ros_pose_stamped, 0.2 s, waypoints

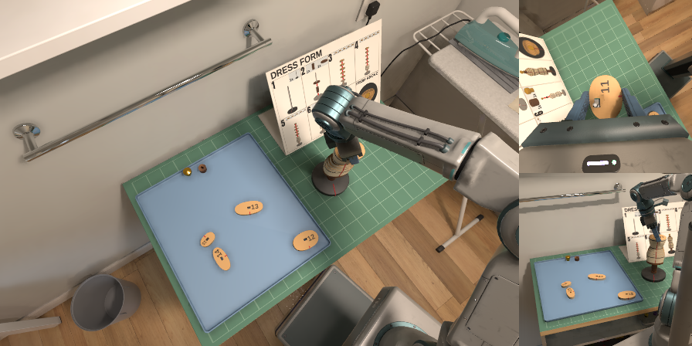R 486 -283 229, -26 -34 -90, -79 62 0, 58. Camera 432 135 893, 26 -29 -92, -74 -68 1
pose: {position: {x: 0.4861, y: -0.2830, z: 0.2294}, orientation: {x: 0.427, y: -0.877, z: 0.097, w: 0.197}}
gripper: {position: 0.0577}

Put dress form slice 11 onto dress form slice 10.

pose: {position: {x: 0.4866, y: -0.2823, z: 0.2281}, orientation: {x: 0.429, y: -0.877, z: 0.093, w: 0.196}}
gripper: {position: 0.0747}
